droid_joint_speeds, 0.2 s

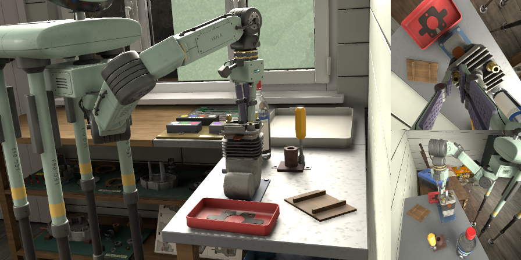R joints 33 116 -67 107 122 -102 10, 583 196 236, 0 -1 -100, -96 29 -1, 12. Torso joints 614. Base. Camera 1313 -813 536, -65 71 -26, 75 66 -8

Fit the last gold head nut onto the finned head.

[0.00, 0.01, 0.00, 0.00, 0.01, 0.01, 0.72, 0.93, -0.001, 0.000, 0.000, 0.00]
